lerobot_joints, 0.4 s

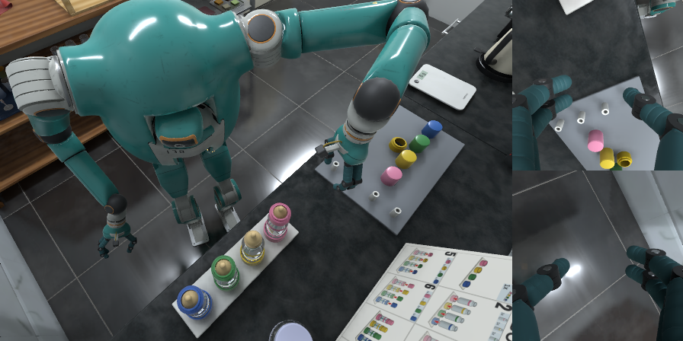R joints -18 24 -21 92 149 45 -36, 149 -386 465, 35 -37 -86, -15 -93 34, 61, tips 0 -39 145, 12 39 146, -12 39 146. L joints 83 92 -52 127 -77 90 -131, 383 292 980, 1 -2 -100, -99 12 -1, 55, tips 0 37 145, 12 -36 147, -12 -36 147. Torso joints 439. Base. Camera 598 -35 1536, -46 23 -86, 41 91 3
{"right_j1.pos": -18.2, "right_j2.pos": 24.3, "right_j3.pos": -21.0, "right_j4.pos": 92.1, "right_j5.pos": 148.7, "right_j6.pos": 44.6, "right_j7.pos": -36.4, "right_grip.pos": 48, "right_thumb_x.pos": 0.0, "right_thumb_y.pos": -39.5, "right_thumb_z.pos": 145.5, "right_index_x.pos": 11.5, "right_index_y.pos": 38.7, "right_index_z.pos": 146.1, "right_middle_x.pos": -11.5, "right_middle_y.pos": 38.7, "right_middle_z.pos": 146.1, "left_j1.pos": 83.3, "left_j2.pos": 92.5, "left_j3.pos": -52.3, "left_j4.pos": 126.5, "left_j5.pos": -76.7, "left_j6.pos": 90.2, "left_j7.pos": -130.8, "left_grip.pos": 44, "left_thumb_x.pos": 0.0, "left_thumb_y.pos": 36.6, "left_thumb_z.pos": 145.3, "left_index_x.pos": 11.5, "left_index_y.pos": -35.7, "left_index_z.pos": 146.8, "left_middle_x.pos": -11.5, "left_middle_y.pos": -35.9, "left_middle_z.pos": 146.6, "t1.pos": 439.4, "forward.pos": 0.0, "left.pos": 0.0, "turn_left.pos": 0.0}

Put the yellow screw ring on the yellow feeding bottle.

{"right_j1.pos": -18.1, "right_j2.pos": 24.3, "right_j3.pos": -21.0, "right_j4.pos": 92.1, "right_j5.pos": 148.7, "right_j6.pos": 44.7, "right_j7.pos": -36.4, "right_grip.pos": 48, "right_thumb_x.pos": 0.0, "right_thumb_y.pos": -39.3, "right_thumb_z.pos": 145.1, "right_index_x.pos": 11.5, "right_index_y.pos": 39.0, "right_index_z.pos": 146.1, "right_middle_x.pos": -11.5, "right_middle_y.pos": 39.0, "right_middle_z.pos": 146.1, "left_j1.pos": 70.1, "left_j2.pos": 112.9, "left_j3.pos": -56.2, "left_j4.pos": 122.3, "left_j5.pos": -74.7, "left_j6.pos": 75.9, "left_j7.pos": -114.0, "left_grip.pos": 44, "left_thumb_x.pos": 0.0, "left_thumb_y.pos": 36.9, "left_thumb_z.pos": 145.4, "left_index_x.pos": 11.5, "left_index_y.pos": -35.6, "left_index_z.pos": 146.8, "left_middle_x.pos": -11.5, "left_middle_y.pos": -35.8, "left_middle_z.pos": 146.6, "t1.pos": 439.4, "forward.pos": 0.0, "left.pos": 0.0, "turn_left.pos": 0.0}
